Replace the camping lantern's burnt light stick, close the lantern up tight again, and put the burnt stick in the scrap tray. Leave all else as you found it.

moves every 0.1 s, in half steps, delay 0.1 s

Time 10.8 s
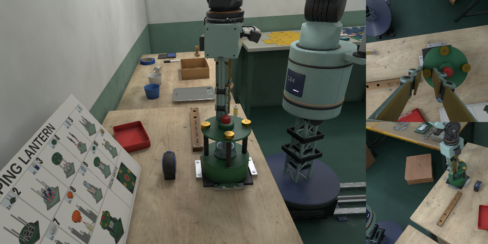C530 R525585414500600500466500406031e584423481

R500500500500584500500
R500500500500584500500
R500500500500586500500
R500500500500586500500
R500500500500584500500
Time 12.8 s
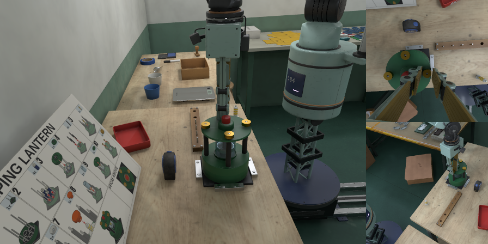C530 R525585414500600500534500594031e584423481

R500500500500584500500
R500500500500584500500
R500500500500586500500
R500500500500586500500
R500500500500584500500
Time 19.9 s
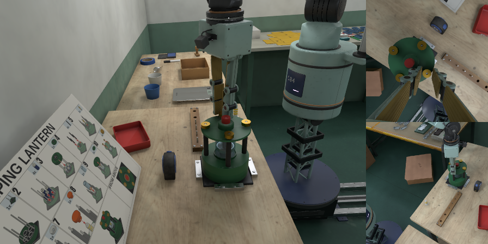C530 R525585414500600500467500594031e584423481

R500500500500584500500
R500500500500584500500
R500500500498586499500
R500500500498586499500
R500500500500584500500
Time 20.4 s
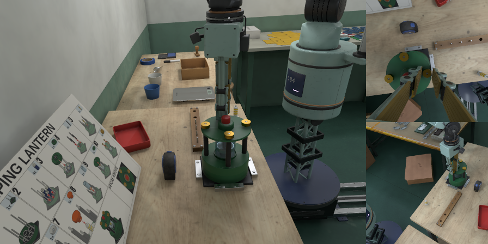C530 R525585414500600500542500591031e584422481

R501500498500584500500
R501500498500584500500
R499500502500586500500
R500500500500586500500
R500500500500572500469
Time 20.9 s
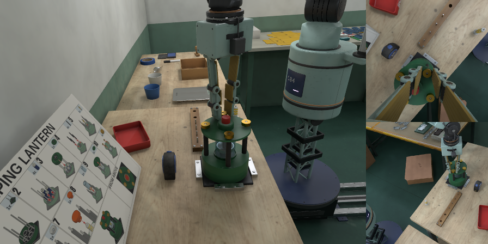C530 R525585414500600500593500537031e584423481

R500500500500540500500
hold
R500500500
R500500500500500500500
hold
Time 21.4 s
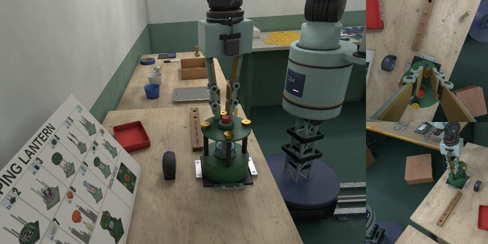C530 R525585414500600500598500520023e584423481

hold
hold
R500500500500466500500
R500500500500430500500
R500500500500414500500
R500500500500414500500
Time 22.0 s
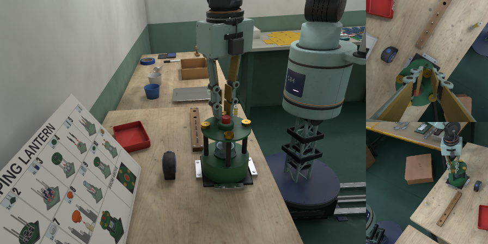C530 R525585414500600500583500555023e584423481

R500500500500414500500
R500498500500414500500
R500498500500414500500
R500498500500414500500
R500498500500414500500
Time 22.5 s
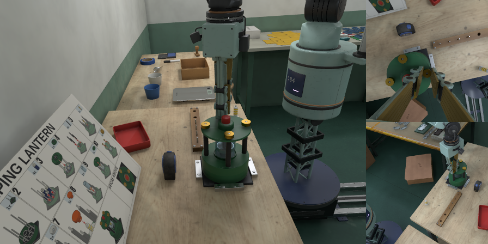C530 R525585414500600500521500598023e584423481

R500498500500414500500
R500498500500414500500
R500498500500414500500
R500498500500414500500
R500498500500414500500
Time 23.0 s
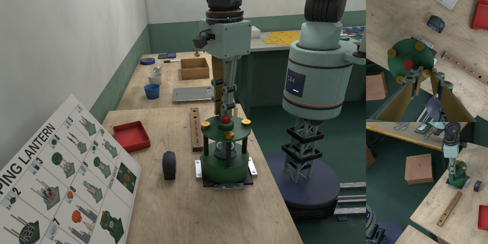C530 R525585414500600500453500588023e584423481

R500498500500414500500
R500498500500414500500
R500498500500414500500
R500498500500414500500
R500498500500414500500
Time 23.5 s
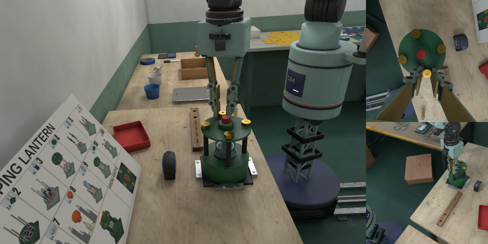C530 R525585414500600500403500523023e584423481

R500498500500414500500
R500498500500414500500
R500498500500414500500
R500498500500414500500
R500498500500414500500
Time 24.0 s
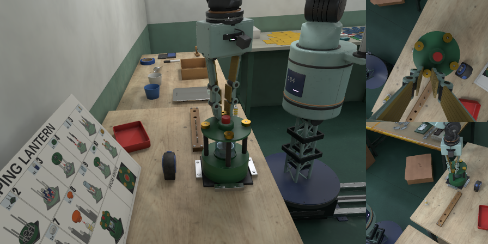C530 R525585414500600500411500455023e584423481

R500498500500414500500
R500498500500414500500
R500498500500414500500
R500498500500414500500
R500498500500414500500
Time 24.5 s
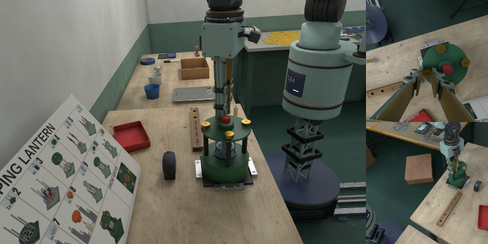C530 R525585414500600500475500403023e584423481

R500498500500414500500
R500498500500414500500
R500498500500422500510
R500498500500452500508
R500498500500482500500
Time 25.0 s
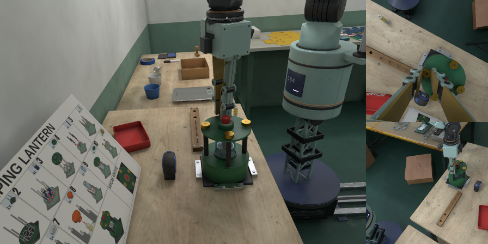C530 R525585414500600500540500408026e584423481

hold
R500502500500508500500
R500502500500538500500
R500500500500570500500
R500500500500586500500
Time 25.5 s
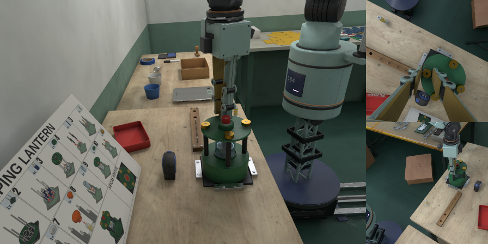C530 R525584414500600500518500402031e584423481

R500500500500588500500
R500500500500586500500
R500500500500586500500
R500500500500586500500
R500500500500588500500
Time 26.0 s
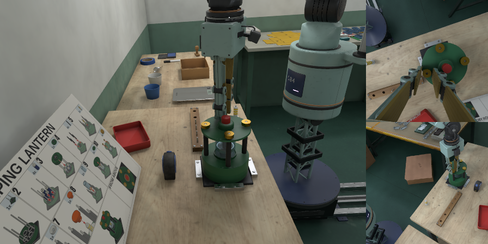C530 R525584414500600500443500418031e584423481

R500500500500588500500
R500500500500586500500
R500500500500586500500
R500500500500586500500
R500500500500586500500
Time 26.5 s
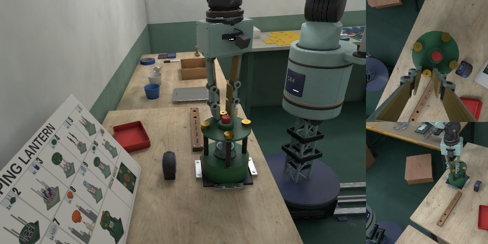C530 R525584414500600500402500482031e584423481

R500502500500586500500
R500502500500588500500
R500500500500586500500
R500500500500586500500
R500500500500586500500
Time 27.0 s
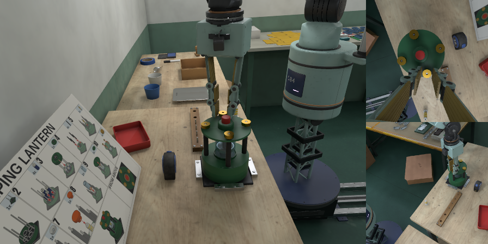C530 R525585414500600500417500556031e584423481

R500500500500586500500
R500500500500586500500
R500500500500586500500
R500500500500588500500
R500500500500588500500
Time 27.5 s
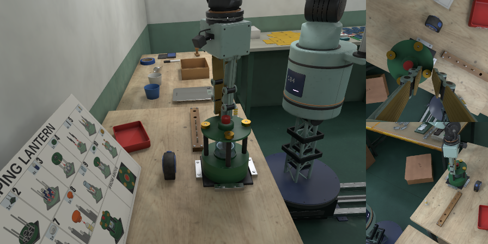C530 R525585414500600500472500596031e584423481

R500500500500586500500
R500500500500586500500
R500500500500586500500
R500500500500586500500
R500500500500586500500
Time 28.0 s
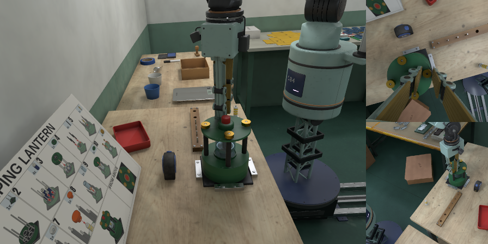C530 R525585414500600500555500584031e584423481

R500500500500586500500
R500500500500586500500
R500500500500588500500
R500500500500588500500
R500500500499586502500
